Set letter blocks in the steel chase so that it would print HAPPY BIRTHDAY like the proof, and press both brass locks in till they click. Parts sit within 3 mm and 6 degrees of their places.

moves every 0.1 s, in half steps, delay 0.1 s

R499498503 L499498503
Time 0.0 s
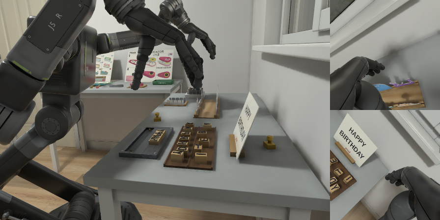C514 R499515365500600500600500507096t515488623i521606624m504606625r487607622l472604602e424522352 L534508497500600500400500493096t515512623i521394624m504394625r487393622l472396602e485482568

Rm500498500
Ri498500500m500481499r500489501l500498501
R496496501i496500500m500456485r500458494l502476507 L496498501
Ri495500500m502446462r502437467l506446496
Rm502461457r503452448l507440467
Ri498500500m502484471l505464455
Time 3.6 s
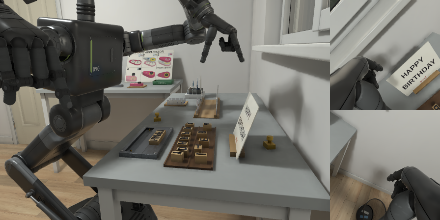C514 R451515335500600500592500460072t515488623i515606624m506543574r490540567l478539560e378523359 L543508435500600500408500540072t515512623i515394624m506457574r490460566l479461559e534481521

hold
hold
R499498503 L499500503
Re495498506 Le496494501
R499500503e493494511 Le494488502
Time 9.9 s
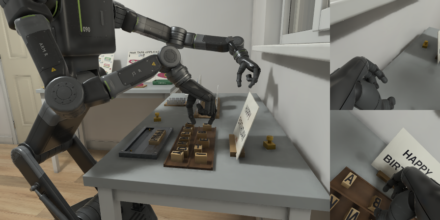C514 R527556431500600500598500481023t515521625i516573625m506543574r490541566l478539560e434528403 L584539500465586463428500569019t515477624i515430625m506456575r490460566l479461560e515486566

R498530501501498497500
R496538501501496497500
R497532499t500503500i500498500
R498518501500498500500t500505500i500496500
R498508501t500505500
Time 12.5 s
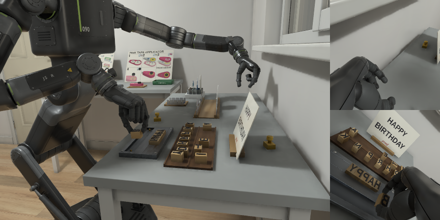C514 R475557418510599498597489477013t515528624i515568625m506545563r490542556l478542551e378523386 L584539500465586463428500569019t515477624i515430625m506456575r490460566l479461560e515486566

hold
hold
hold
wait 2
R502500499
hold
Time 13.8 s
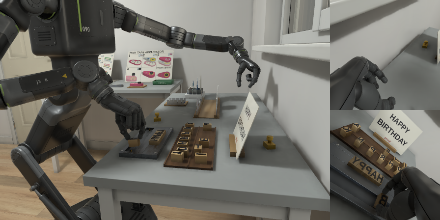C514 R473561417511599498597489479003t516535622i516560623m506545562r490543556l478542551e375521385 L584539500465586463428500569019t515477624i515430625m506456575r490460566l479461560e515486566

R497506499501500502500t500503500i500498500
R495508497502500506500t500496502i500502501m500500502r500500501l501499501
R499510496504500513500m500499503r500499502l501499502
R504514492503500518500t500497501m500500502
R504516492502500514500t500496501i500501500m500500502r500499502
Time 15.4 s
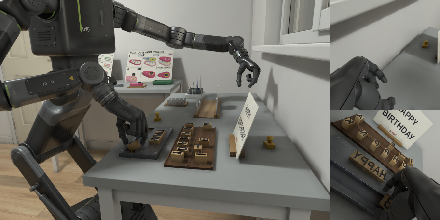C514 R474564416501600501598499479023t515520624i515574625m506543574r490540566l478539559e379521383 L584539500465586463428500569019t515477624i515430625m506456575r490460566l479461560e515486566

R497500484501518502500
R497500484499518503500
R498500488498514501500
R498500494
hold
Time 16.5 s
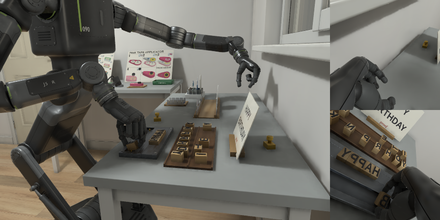C514 R473565413500600500594500466018t515524624i515570626m506543574r490540566l479539560e379523385 L584539500465586463428500569019t515477624i515430625m506456575r490460566l479461560e515486566

Rt501507498i501493498m500500499r500500499l500500499
Rt501512497i501488497m500500497r500500497l500500497
Rt501514497i501487497l501500497
R497494499i502487497m500500497r500500497
R497484499t501513497i502487496m500500497r500500497l501501498
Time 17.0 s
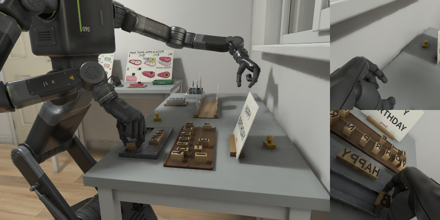C514 R473564413500600500594500467014t515526624i515567625m507543571r490540563l479539557e379523385 L584539500465586463428500569019t515477624i515430625m506456575r490460566l479461560e515486566

R499480503499496498500m500500497l500500498
R501482510498490492500m500500497r500500497l500500498
R501488516496488487500i502487497m500500497l500500498
R499494517496488487500m500500497r500501497l500501498
R497496511499490490500
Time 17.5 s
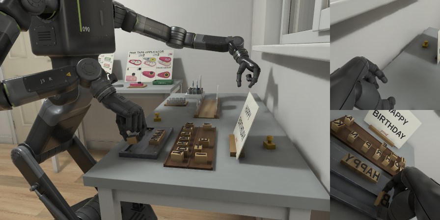C514 R474561415506600498596493473014t515526624i516567625m507543566r491540559l479540553e378522384 L584539500465586463428500569019t515477624i515430625m506456575r490460566l479461560e515486566

R497498505500494494500m500501498l500501498
Rr499501498
hold
hold
R501508497500500513500m500501499r500502499l500501500
R503516497501500523500
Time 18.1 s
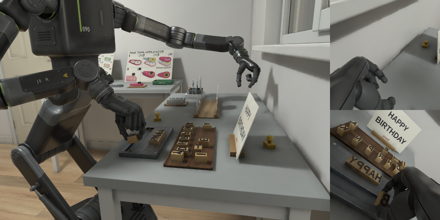C514 R474561416510599498597490476015t515526624i516567625m507544564r490541556l478541551e376521384 L584539500465586463428500569019t515477624i515430625m506456575r490460566l479461560e515486566

R503516497501500516500
R499512496
hold
R495500497500500500500
hold
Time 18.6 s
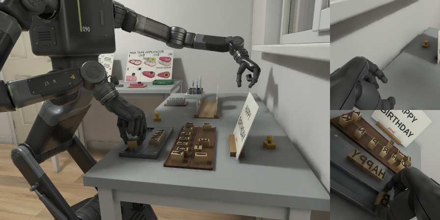C514 R474564415500600498597500476015t515526624i516567625m507545563r490543556l478542551e380522384 L584539500465586463428500569019t515477624i515430625m506456575r490460566l479461560e515486566

R497498497t501510498i501490497
R499502496t500503499i500496499
Rt500499500i500501500
R499502498t500499500
Rt500498500i500502500
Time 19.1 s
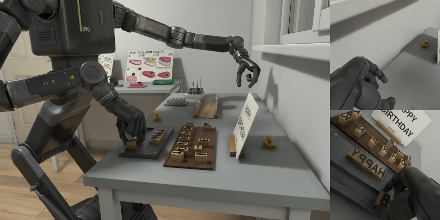C514 R473565415500600498597500476017t515525624i515568625m507545563r490543556l478542551e380522384 L584539500465586463428500569019t515477624i515430625m506456575r490460566l479461560e515486566

Rt500498500i500502500
Rt500498500i500502500
Ri500502500m500500501r500499501l500500501
Rt500502500i499497500m500498512r500497510l501497509
Rt500504500i499495500
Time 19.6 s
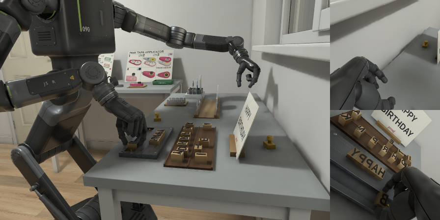C514 R473565415500600498597500476021t515523624i515571625m507545563r490543556l478542551e380522384 L584539500465586463428500569019t515477624i515430625m506456575r490460566l479461560e515486566

R498498501i500495500r500499507
Rt500503501i501500500
Rt500499500i500497499
Rt501504499i501492498m500500499r500500499l500500499
Rt501510497i501486497m500500497r500500497l500500497
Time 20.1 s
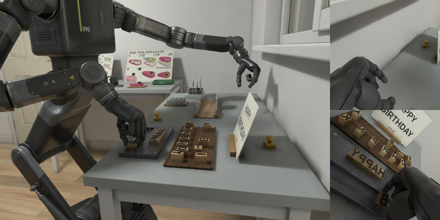C514 R473565415500600498597500476016t515526625i515569626m507543575r490540566l479539560e380522384 L584539500465586463428500569019t515477624i515430625m506456575r490460566l479461560e515486566

Rt501513497i502484496l501500497
Rm500500497r500500497l501501497
Rm500500497r500500497l501501497
Rm500500497
Rm500500497r500500497l500500498
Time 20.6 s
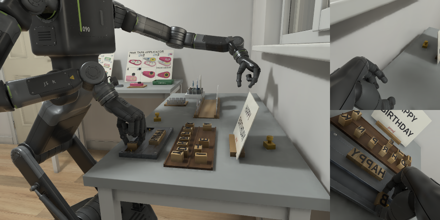C514 R473565415500600498597500476013t515527624i515567625m507543570r490540561l479540556e380522384 L584539500465586463428500569019t515477624i515430625m506456575r490460566l479461560e515486566

Rm500500497l500500498
Rm500500497r500501497l500500498
hold
Rm500500497l500501498
hold
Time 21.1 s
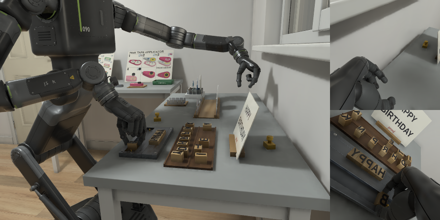C514 R473565415500600498597500476013t515527624i515567625m507543565r490541557l479540552e380522384 L584539500465586463428500569019t515477624i515430625m506456575r490460566l479461560e515486566

Rt501509498i502488497r500501499
Rt500503499i500496499m500500501r500501500l500500501
Rt500499500i500501500m500500502r500500501l500499501
Rt500499500i500501500
Rt500498500i500501500r500499500
Rt500497500i500502500
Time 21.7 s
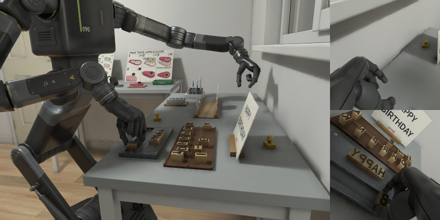C514 R473565415500600498597500476016t515526624i514570625m507543565r491541558l478540552e380522384 L584539500465586463428500569019t515477624i515430625m506456575r490460566l479461560e515486566

hold
hold
R499496498t500499500i500501500m500500501r500500501l501500501
R499480498t500498500m500500505r500499503l501499502
R503464497502500499500t500497500i500502500m499500506r500499505l500499505
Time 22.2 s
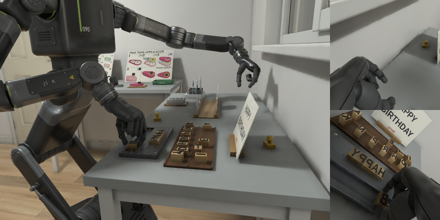C514 R473564415499600498597500476020t515523624i514572625m507543566r491541558l479540553e380522384 L584539500465586463428500569019t515477624i515430625m506456575r490460566l479461560e515486566

R527458485m499500506
R551466469502500499500m500500502l500500502
R573480458502498499500m500500502r500500502l501500502
R584494453m500500502e569498485
R589500451r500500502
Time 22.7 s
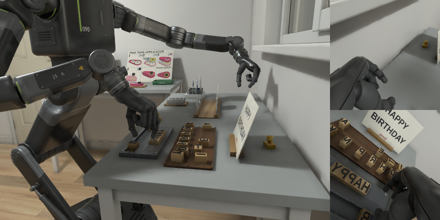C514 R485557408500600500597500477023t514520624i514574626m506543573r491540563l479538558e389522381 L584539500465586463428500569019t515477624i515430625m506456575r490460566l479461560e515486566

R587502450l500500501
R588502452r499500502
R588502452500498500500r499501501
R584500453l500501501
R575500458
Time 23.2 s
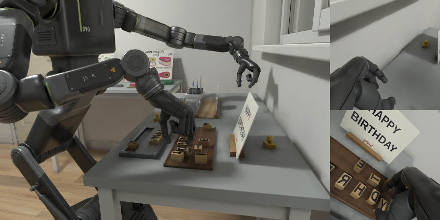C514 R509558395499600500598501478023t514520624i514574626m506543574r490540566l479539559e408521379 L584539500465586463428500569019t515477624i515430625m506456575r490460566l479461560e515486566

R555500468
R535500479
R515498489
R503498497499500498500
hold
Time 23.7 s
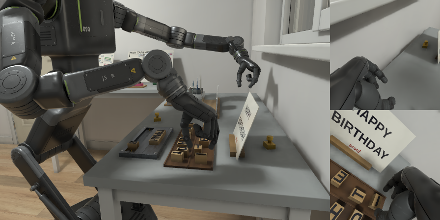C514 R520558389499600500598501478023t514520624i514574626m506543574r490540566l479539560e419519380 L584539500465586463428500569019t515477624i515430625m506456575r490460566l479461560e515486566

hold
R497498499
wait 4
R497512499500498500500
R499524498499496498500t501502501i501496500
R499530498499496498500t501504501i501494500
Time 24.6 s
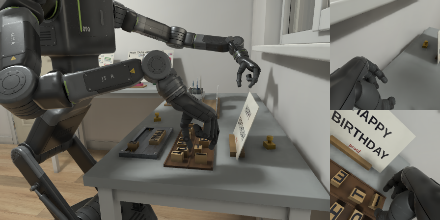C514 R520559389500600500598500479023t514520624i514574626m506543574r490540566l479539560e419520380 L584539500465586463428500569019t515477624i515430625m506456575r490460566l479461560e515486566

R499526498499496498500t500504500i500494500
R499516498t500505500i500494500
Rt500503499i500497499
R498498501t501508498i501493498m500501499r500500499l500500498
Rt501513497i502488497m500500497r500500497
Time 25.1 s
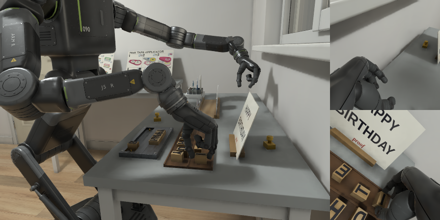C514 R520565389500600500598500481016t515525625i515567626m506543574r490540566l479539560e418521381 L584539500465586463428500569019t515477624i515430625m506456575r490460566l479461560e515486566

Rt501514496i502486496m500500497l501500497
R497494499t501514497m500500497r500500497
R498476501m500500497r500500497l501501498
R494458502m500500497l501500498
R469456520501500497500m500500497r500500497l500500498
